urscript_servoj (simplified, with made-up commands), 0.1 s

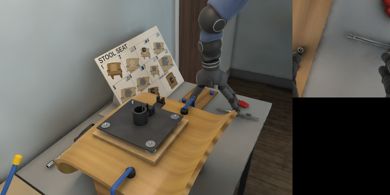R joints 24 130 -78 118 -39 17 -53, 152 -813 38, -9 7 -99, -79 60 11, 152, tips 0 -93 176, 15 90 178, -15 91 178. Torso joints 599. Base. Camera 601 -107 625, -21 -81 -54, -95 29 -7
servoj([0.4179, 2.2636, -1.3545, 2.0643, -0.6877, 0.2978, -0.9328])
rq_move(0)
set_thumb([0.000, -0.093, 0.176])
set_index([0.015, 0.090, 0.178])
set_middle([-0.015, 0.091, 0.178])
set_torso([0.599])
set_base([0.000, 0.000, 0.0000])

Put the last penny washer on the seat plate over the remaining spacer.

servoj([0.4121, 2.2619, -1.3559, 2.0721, -0.6933, 0.3021, -0.9314])
rq_move(11)
set_thumb([0.000, -0.088, 0.178])
set_base([0.000, 0.000, 0.0001])
